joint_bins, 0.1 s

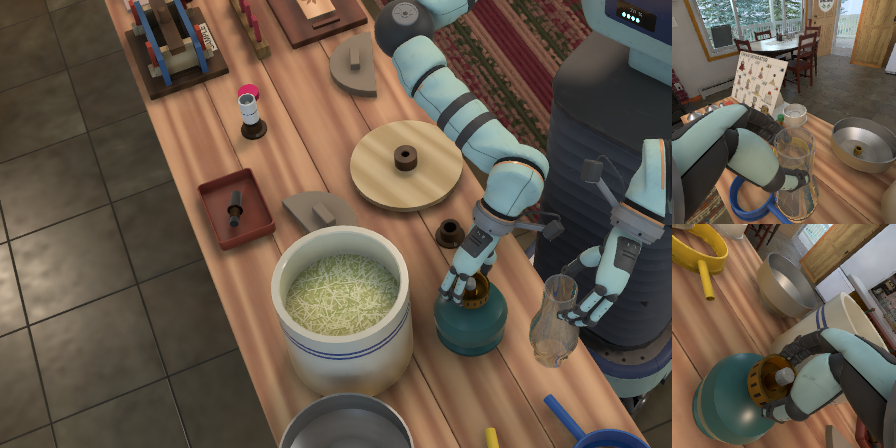R joints 87 31 -85 91 73 -94 127, 557 -7 125, 0 0 -100, 98 -18 0, 49, tips 6 9 104, 20 70 106, 4 71 105. L joints 52 24 -10 113 148 128 -143, 594 164 314, 41 -49 -77, -76 -65 1, 36, tips 13 -14 105, 17 -63 105, 3 -62 106. Torso joints 242. Base. Camera 1182 441 1367, -38 -45 -81, -66 74 -10

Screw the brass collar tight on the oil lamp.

129 130 129 130 128 129 125 107 130 128 128 128 128 128 128 128 128 128 128 128 128 128 128 128 66 128 128 128 128 128 128 128 128 128 128 128 128 128
